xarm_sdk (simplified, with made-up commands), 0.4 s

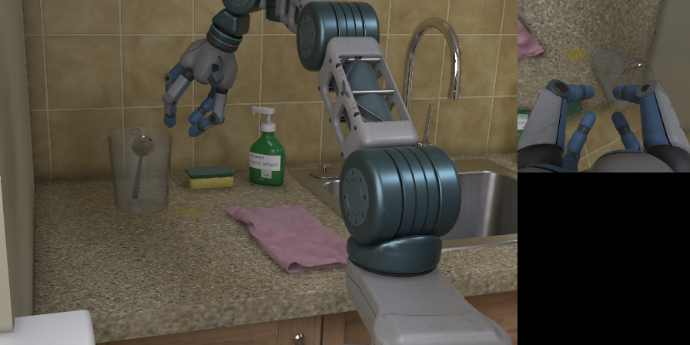R 373 -648 1089, 43 -21 -88, 68 -56 47, 46, tips 0 -33 157, 32 0 158, 0 33 157, -32 0 158. Camera 263 616 1355, -2 -96 -28, -100 2 3
arm.set_servo_cartesian([373.3, -648.4, 1088.7, 152.0, -5.4, 53.6])
arm.set_gripper_position(245)
arm.move_thumb(0.0, -32.5, 157.3)
arm.move_index(32.1, 0.0, 157.5)
arm.move_middle(0.0, 32.6, 157.4)
arm.move_ring(-32.4, 0.0, 157.8)

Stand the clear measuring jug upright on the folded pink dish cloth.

arm.set_servo_cartesian([395.6, -654.3, 1083.7, 151.5, -5.3, 53.7])
arm.set_gripper_position(243)
arm.move_thumb(0.0, -32.7, 157.9)
arm.move_index(32.3, 0.0, 157.6)
arm.move_middle(0.0, 32.4, 157.9)
arm.move_ring(-32.3, 0.0, 157.9)
